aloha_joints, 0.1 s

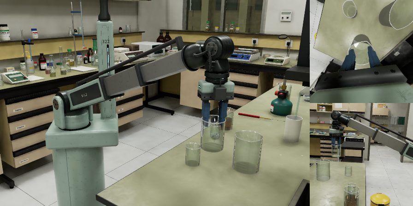R joints -38 112 203 185 0 -112 38, 698 510 210, 0 0 -100, 0 100 0, 39. Camera 1501 232 521, -95 12 -29, 12 99 0
[-0.668, 1.950, 0.203, 0.185, -0.006, -1.951, 0.667, 0.42]

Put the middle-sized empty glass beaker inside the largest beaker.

[-0.726, 1.960, 0.211, 0.194, -0.002, -1.961, 0.726, 0.47]
